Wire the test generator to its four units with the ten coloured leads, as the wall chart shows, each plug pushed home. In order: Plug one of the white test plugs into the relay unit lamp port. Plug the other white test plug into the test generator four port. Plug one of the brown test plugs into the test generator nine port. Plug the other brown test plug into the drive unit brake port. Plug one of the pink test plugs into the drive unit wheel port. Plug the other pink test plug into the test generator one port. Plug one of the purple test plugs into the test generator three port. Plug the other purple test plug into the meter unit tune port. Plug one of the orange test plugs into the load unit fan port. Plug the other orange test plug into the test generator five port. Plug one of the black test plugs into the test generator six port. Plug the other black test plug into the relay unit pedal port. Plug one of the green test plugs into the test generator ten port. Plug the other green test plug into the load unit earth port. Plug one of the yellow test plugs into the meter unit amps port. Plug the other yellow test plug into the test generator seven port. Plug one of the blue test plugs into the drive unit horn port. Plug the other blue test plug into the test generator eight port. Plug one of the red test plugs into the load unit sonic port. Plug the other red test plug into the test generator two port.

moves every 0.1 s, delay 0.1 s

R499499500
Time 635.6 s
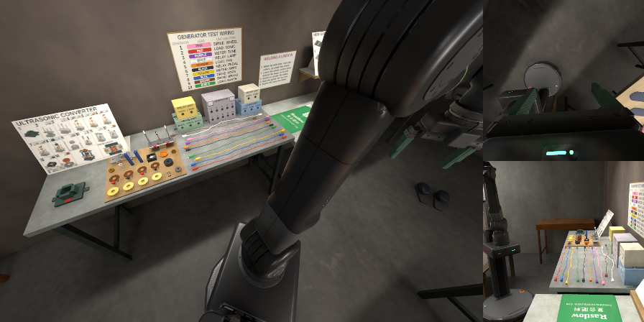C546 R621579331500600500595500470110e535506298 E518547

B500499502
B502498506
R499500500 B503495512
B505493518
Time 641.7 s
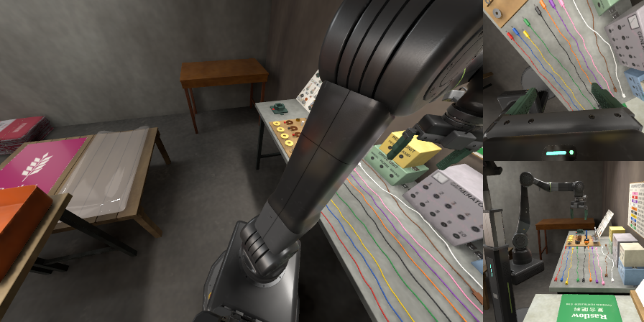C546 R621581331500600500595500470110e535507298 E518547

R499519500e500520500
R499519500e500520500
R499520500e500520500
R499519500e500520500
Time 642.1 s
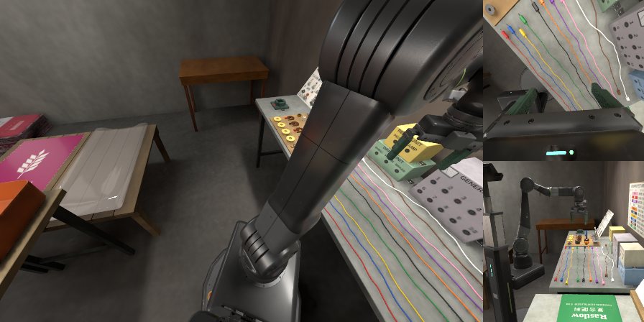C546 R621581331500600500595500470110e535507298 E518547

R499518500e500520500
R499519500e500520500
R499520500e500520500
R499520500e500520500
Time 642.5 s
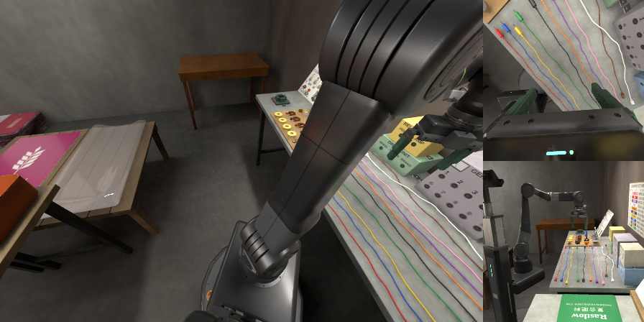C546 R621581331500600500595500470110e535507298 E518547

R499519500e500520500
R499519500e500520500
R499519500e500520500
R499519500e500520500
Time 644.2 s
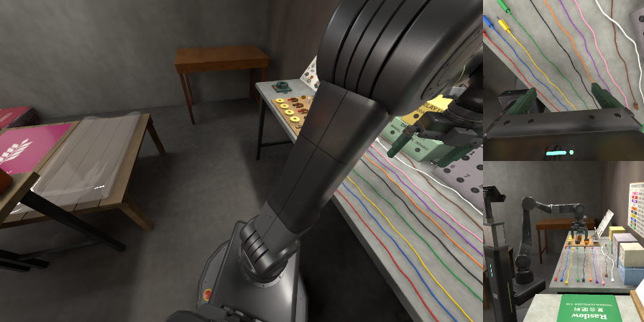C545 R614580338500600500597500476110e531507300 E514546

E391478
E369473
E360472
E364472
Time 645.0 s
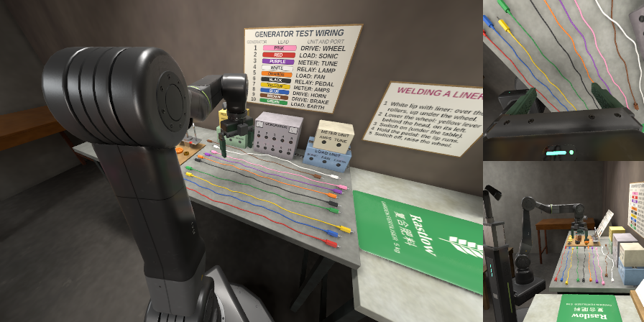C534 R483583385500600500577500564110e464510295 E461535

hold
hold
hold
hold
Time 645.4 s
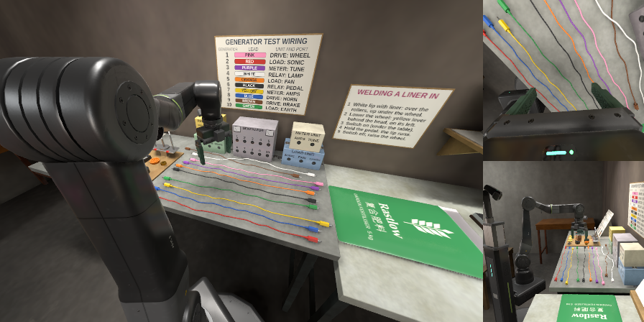C534 R474583383500600500573500568110e460511293 E458534

hold
R503501501502501502460
R508502503505503504460
R513504506508505506460
R516506508510506508500
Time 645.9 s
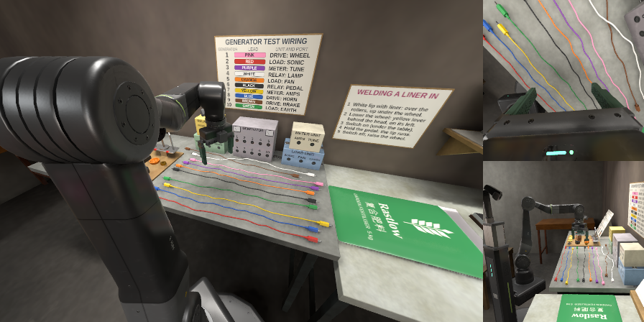C534 R478585386493599509577500564102e462510292 E458534

R518507509512507509500
R518507509513507509460
R519507509513507509460
R519507510513507508475
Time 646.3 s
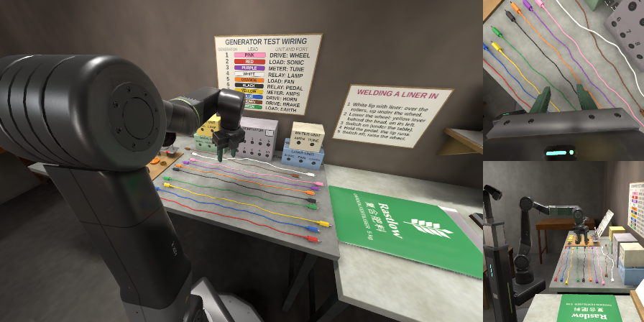C534 R486588389482595526583500556031e464510290 E458534

R519507510513508508500
R518507509513508508500
R518507508513507507500
R516506507513506505500
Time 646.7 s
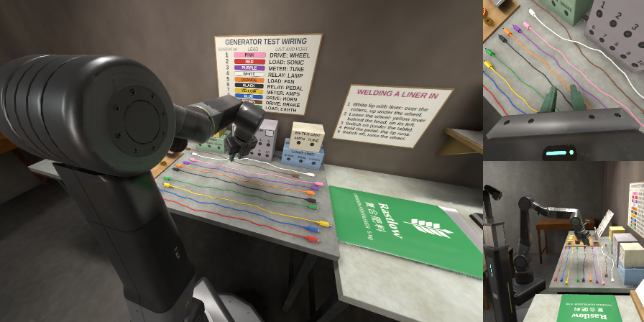C534 R494591394475585546588501547026e467510289 E458534

R512504505510505504500
R508502503506504503500
R504501502503502501500
hold
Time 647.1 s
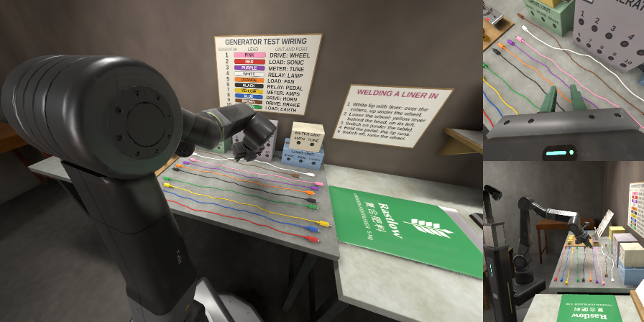C534 R498593396474579556591500542026e468510289 E458534

hold
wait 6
R498499499
hold
hold
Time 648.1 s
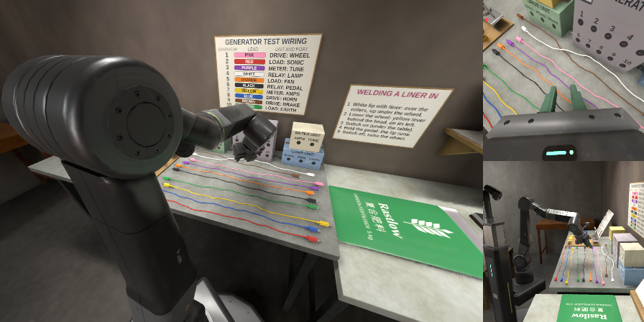C534 R498593396474579556591500542026e468510289 E458534

R499500499
hold
R498499500500499500500
R491500505500497500500
R483501512500495500500
R473503520500492500500
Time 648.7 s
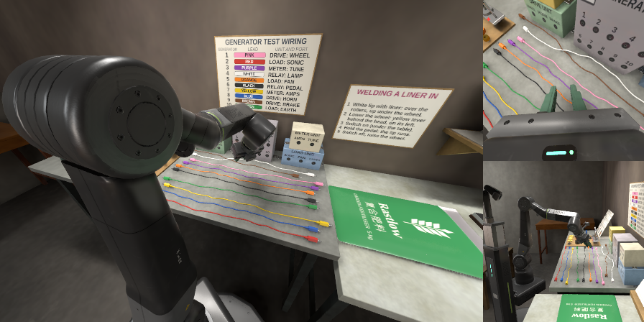C534 R495593398473579555589500545026e468510291 E458534

R465503527500489500500
R460504530500487500500
R459504531500487500500
R459504531501487500500
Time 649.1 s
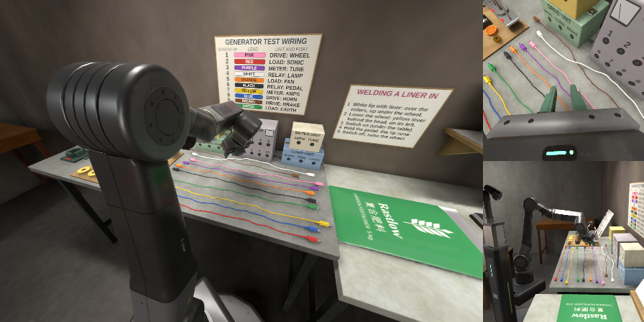C534 R478595411463579548579500561026e467513302 E458534

R459503530501487500500
R459503530500487500500
R459504530500487501500
R460504531501487501500
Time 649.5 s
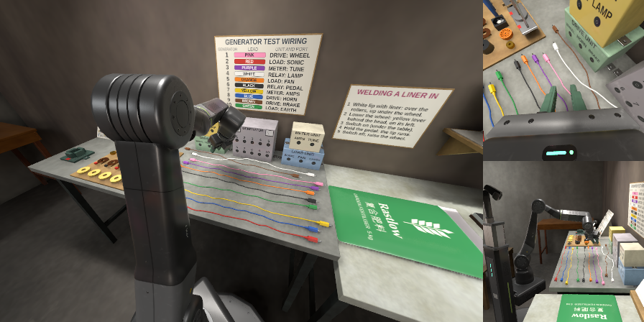C534 R462597423455579541567500574026e465518316 E458534

R460504531501487500500
R460503529500487500500
R463504528500488501500
R469510523501491501500
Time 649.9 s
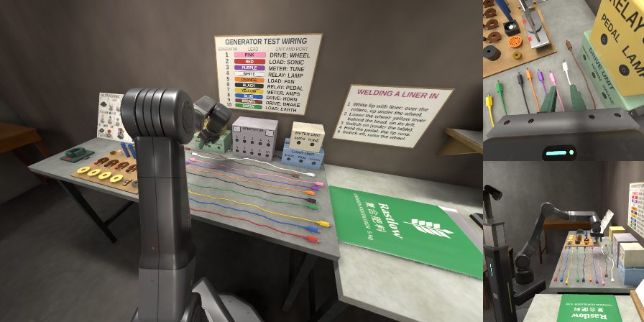C534 R445599436448579531551500586026e461526331 E458534

R475516517501494500500
R483516510501497500500
R491514505
R496508501500500501500
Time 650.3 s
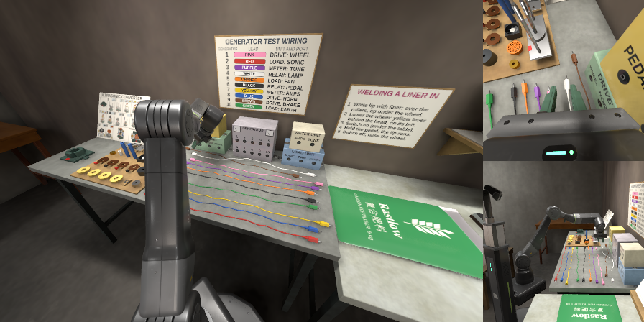C534 R435606443445579527544500590026e458532338 E458534

hold
hold
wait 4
R501498498
hold
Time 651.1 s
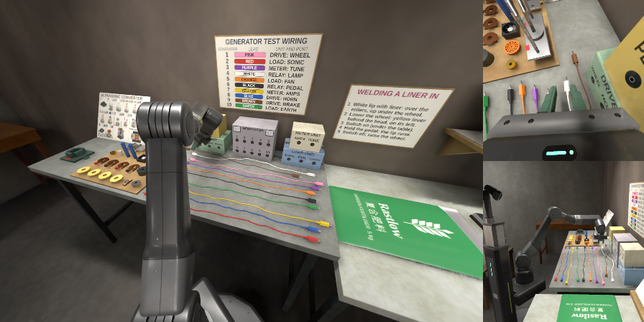C534 R434607444445579527544500590026e458532338 E458534

hold
hold
R497506503
R493514508
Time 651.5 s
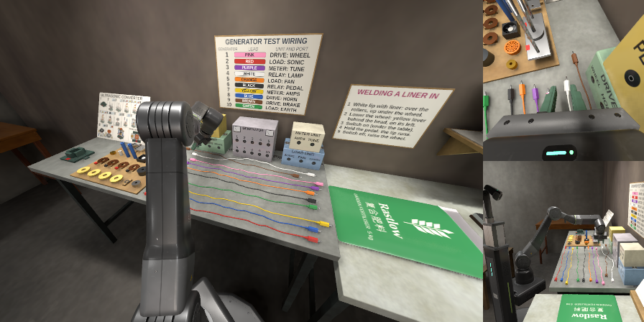C534 R434608444445579527545500590026e458532339 E458534

R492521508
R494523506
R497520503500501500500
R499516500
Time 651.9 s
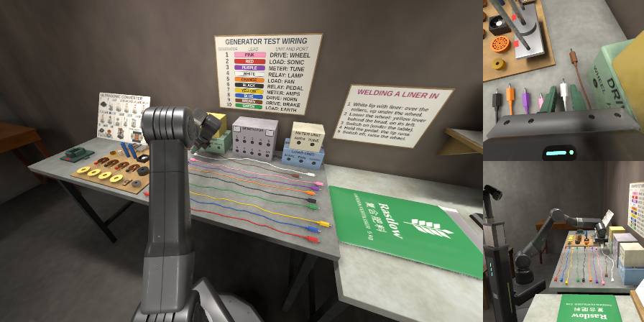C534 R431618447445579527545501589026e456537344 E458534

R500507498
hold
hold
R500499499500500500474
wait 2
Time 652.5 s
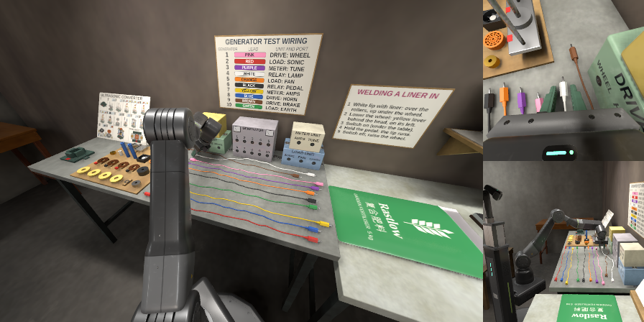C534 R431620447445579527545501589026e456537345 E458534

hold
hold
hold
R500498499
R501491498501501500500
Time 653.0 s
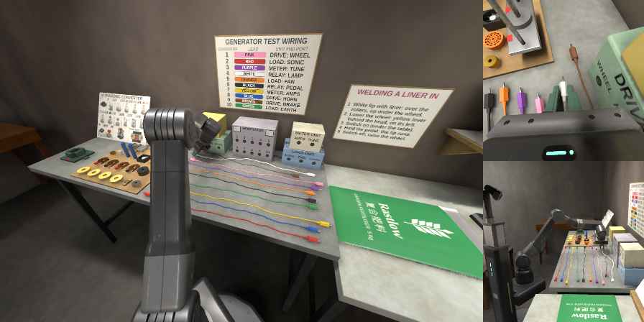C534 R431620447445579527545501589015e456537345 E458534

R501483497501502500500
R503482494500506499500
R504484491500510499500
R506484489500514500500
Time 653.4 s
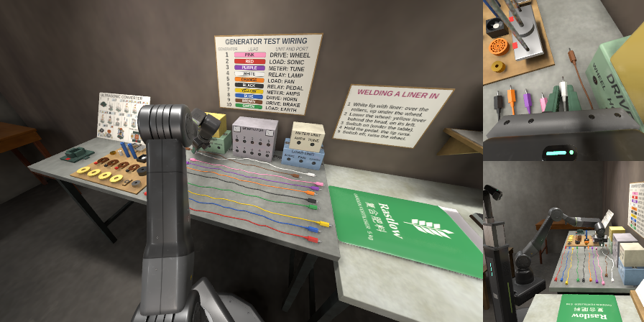C534 R433613445448579533553500585015e456532339 E458534

R508482487500517500500
R509481487500519500500
R508480488500519500500
R509481490500518500500
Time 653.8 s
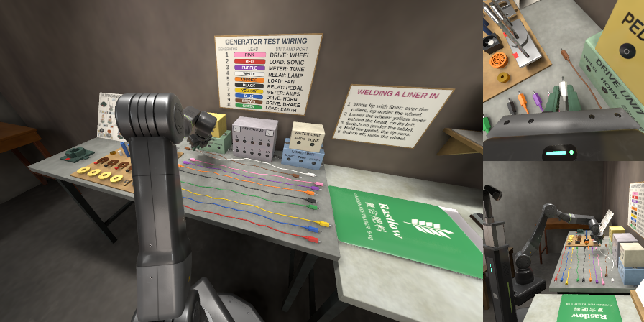C534 R436605441458579545574500567015e455524327 E458534

R510481491500518499500
R511481492500519499500
R511480493500519500500
R511481494501519500500
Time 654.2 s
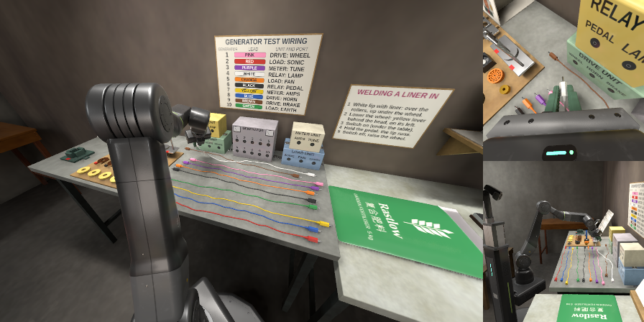C534 R441597438473579555590500544015e454519318 E458534

R511481494501518500500
R512481496500518500500
R512481497500519500500
R512481498500519499500
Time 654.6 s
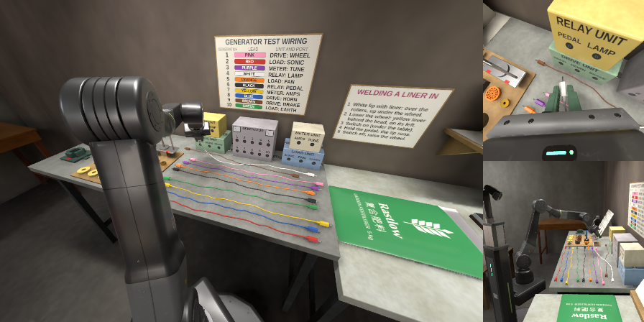C534 R446589436489579561599500517015e453516312 E458534

R513481499500519499500
R513482501500518500500
R512486503501517500500
R512496510501516500500
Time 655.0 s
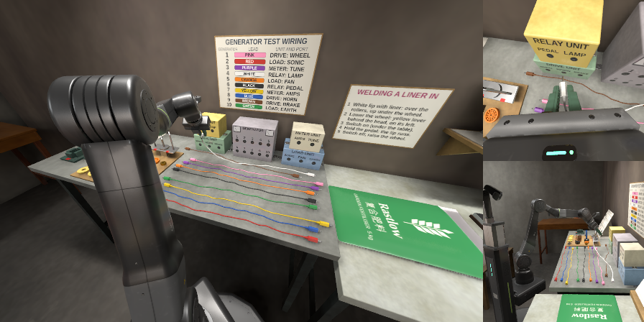C534 R452582437506579561599500490015e452516311 E458534

R511507516500515500500
R508512516500513500500
R505510512500509500500
R503505505
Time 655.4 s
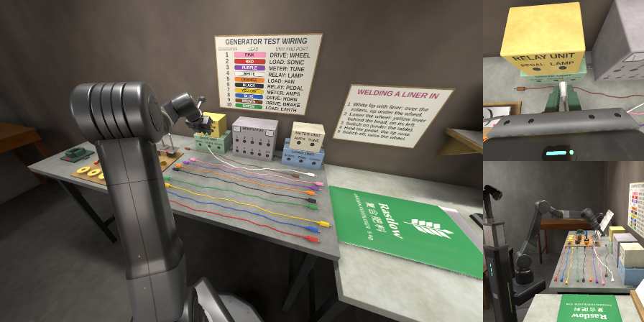C534 R456586444518579559596500471015e450520319 E458534

R501501500501501500500
hold
R500499499500500500500
hold
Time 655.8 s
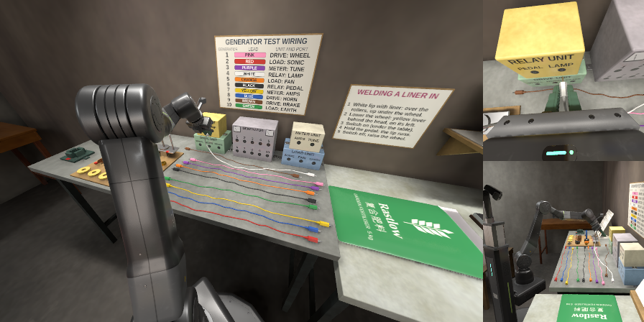C534 R456587444518579559596500470015e450521320 E458534

R500499499
hold
hold
R501498503
R502498507
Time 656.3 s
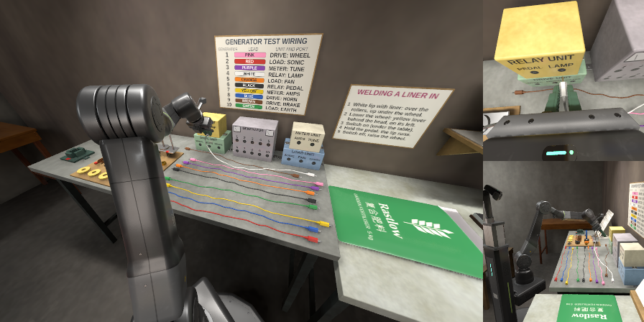C534 R456587446518579559596500470015e450521321 E458534

R502499508
R502499506
R502498506
R503498507
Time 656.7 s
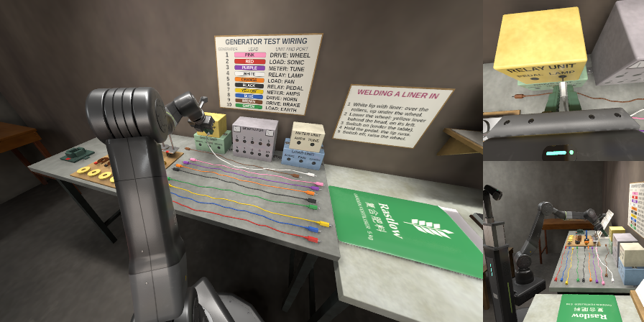C534 R457587449518579559596500470015e450523324 E458534

R503499508
R503499509
R503499509
R503499510
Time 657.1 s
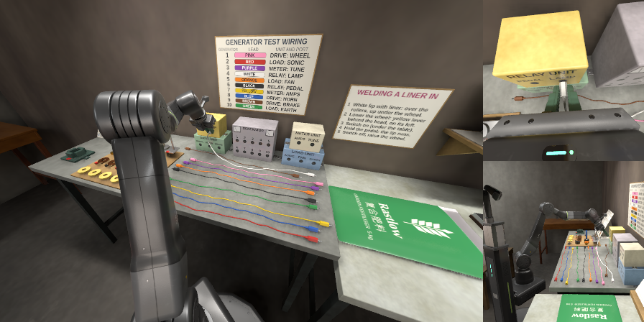C534 R458586451518580558595500470015e450524327 E458534

R502499507
R502499506
R501499502
R500499499
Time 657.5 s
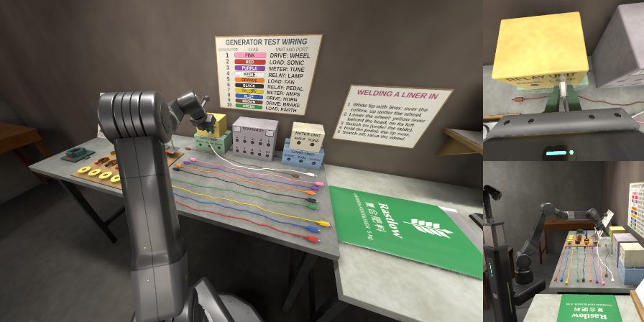C534 R458587452518580558596500470015e450524327 E458534

R500499498
hold
hold
R500499498500500500511
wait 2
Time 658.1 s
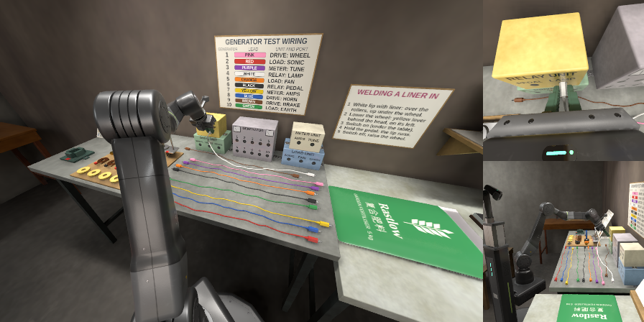C534 R458587451518579559596500471015e450524326 E458534

hold
hold
R500498499
R499494496
R497487490
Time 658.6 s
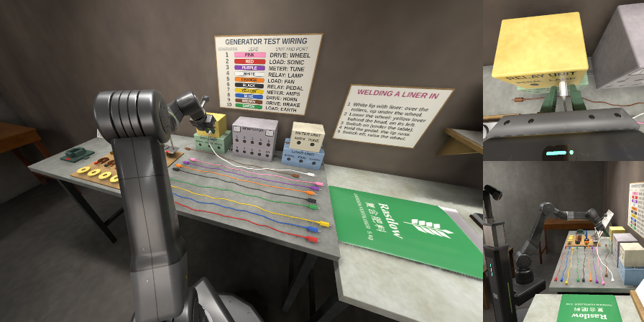C534 R458586451518579559596500471026e450524325 E458534

R497480483501501500500
R499478479500502500500
R509484476500505500500
R524494473500510500500
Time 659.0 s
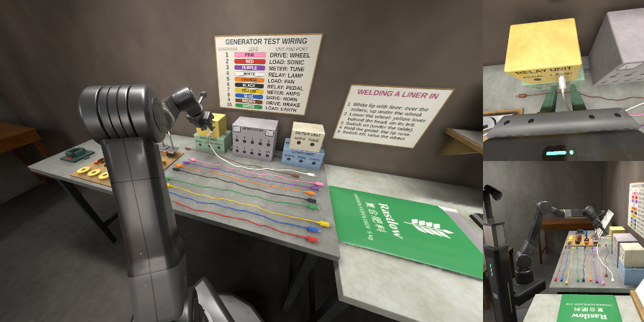C534 R457579444519579559595500468026e451519317 E458534

R537503471500514500500
R544507470500516500500
R547508470500517500500
R547508471500517500500
